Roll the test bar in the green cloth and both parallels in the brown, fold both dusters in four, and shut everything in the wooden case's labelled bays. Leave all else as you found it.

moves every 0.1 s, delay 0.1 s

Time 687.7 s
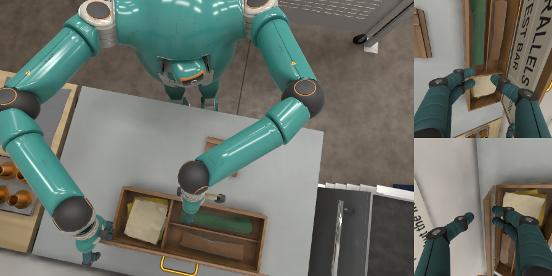C581 R418676200490585449516552584032t500475645i512524647m488524647e381632290 L483679227493593463483462409027t500522645i512479647m488478647e548624292

R502504513497500500500t500508498i500493498m500493498
R503506514497500501500t500507498i500493498m500493498
R503506515496500501500i500494499
R503507515496500501500t500504499m500495499
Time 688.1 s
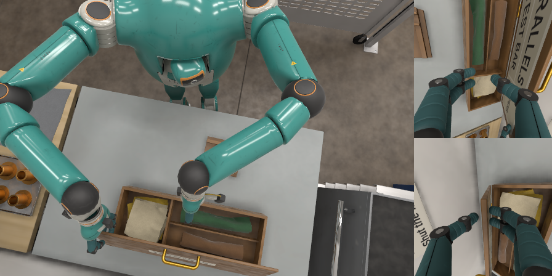C581 R419678205489582444516557581016t500484643i512518645m488518645e376632293 L483679227493593463483462409027t500522645i512479647m488478647e548624292

R502507514496500500500t500495503i500503502m500502502
R502507513496500500500m500504502
R502508513496500501500t500494502i500504502m500504502
R502509513496500501500i500502501m500502501
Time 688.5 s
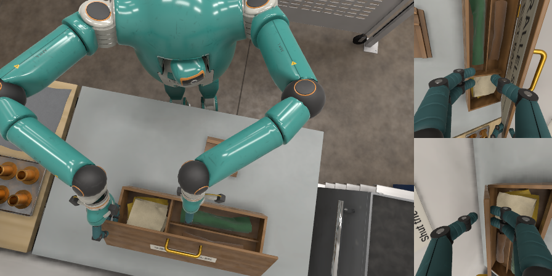C581 R420681211488578439516562577022t500481645i512520647m488520647e371632296 L483679227493593463483462409027t500522645i512479647m488478647e548624292

R503510513496500501500t500499500
R502509512496500501500
R502510512495500501500
R502509511495500501500i500498499m500498499
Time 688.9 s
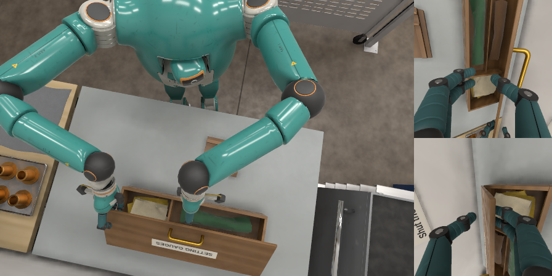C581 R421685217487574434514567573026t500479646i512522648m488522648e368634298 L483679227493593463483462409027t500522645i512479647m488478647e548625292

R502509510496500501500i500497499m500497499
R502509509496500501500e497501502
R502510509496500501500i500496499m500496499e497501502
R501508508496500501500i500496498
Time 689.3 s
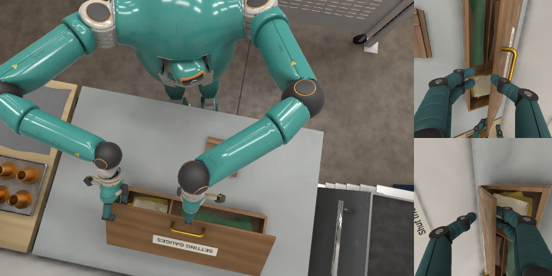C581 R422689221486569429513572568026t500479646i512522647m488522647e366635299 L483679227493593463483462409027t500522645i512479647m488478647e548624292

R501508507497500500500i500496498m500496499
R501507506497500500500i500496499m500496499
R501506505i500496499m500496499
R501504504498500501500
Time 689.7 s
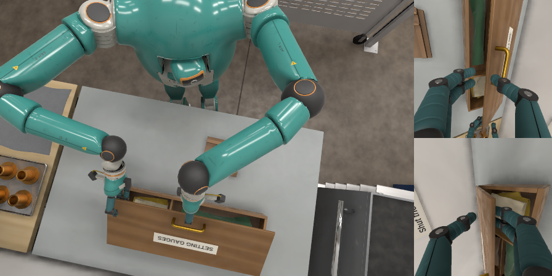C581 R423693224486566426513575564024t500479646i512520647m488520647e365637299 L483679227493593463483462409027t500522645i512479647m488478647e548624292

R501503503
R501502502499500500500
Rm500497498
hold
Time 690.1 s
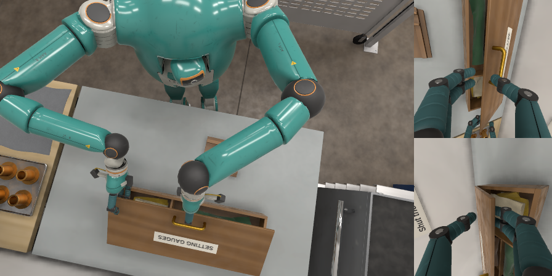C581 R423694225485564425512577563023t500479646i512520647m488520647e365638299 L483679227493593463483462409027t500522645i512479647m488478647e548624292

hold
R500500501499500500500m500497499 L500500497501500500500t500498500i500502500m500502500
R500502502 L499500494502500499500t500493498i500506499m500505499
R500504502498500501500 L498502490504500499500t500497499i500502499m500502499
R500505503497500501500 L497502488505500499500t500492497i500506498m500506498
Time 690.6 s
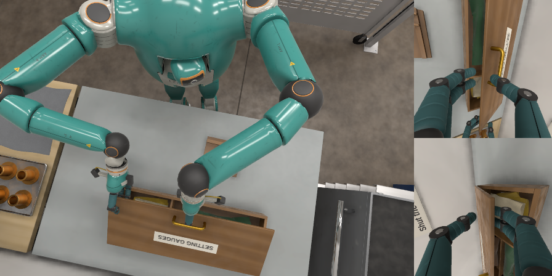C581 R423694225485563424512577562023t500479646i512519646m488519646e365638299 L483679226493593464483463409025t500521645i512479647m488479646e546625292

R500506504496500501500 L498503488505501499500t500502501i500499501m500499501
R500505503496500500500 L498503489505501499500m500499501
R500505503497500500500m500497500 L498505490505500499500
R500505503498500501500 L498506492504500499500
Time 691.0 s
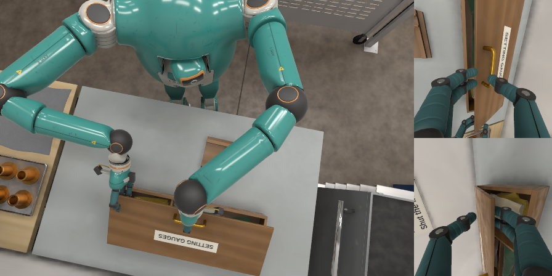C581 R423697226485559421511581558023t500479646i512519646m488519646e365640298 L482680221494596472481471406019t500518645i512482646m488482646e539628289

R500505503498500501500 L498508493503500499500
R501505503498500500500 L499509493503500499500
R501505503497500500500 L499510493503500499500
R501505502 L499511494503500499500
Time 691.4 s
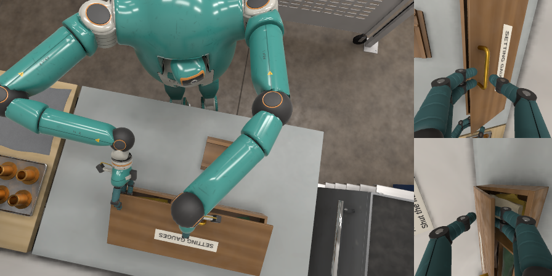C581 R423699228484557419511582556023t500479646i512519646m488519647e365642298 L482683218495597478481477405021t500520645i512482647m488482646e532632288

R500504502498500501500m500498499 L499512496503500499500
R500503502498500501500 L500511497
Ri500498500 L500508498501500500500
R500501501 L500504499501500500500
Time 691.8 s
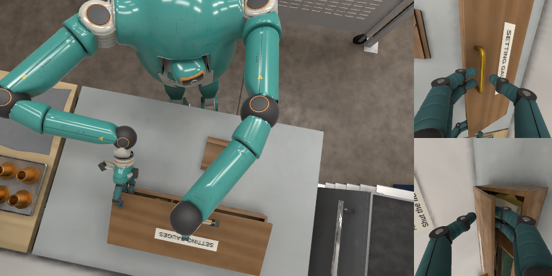C581 R423701228484554417510584553023t500479646i512519646m488519647e365644297 L481688216496598482481482404021t500520645i512482647m488482646e526636287

L499502500
hold
R500500500
hold
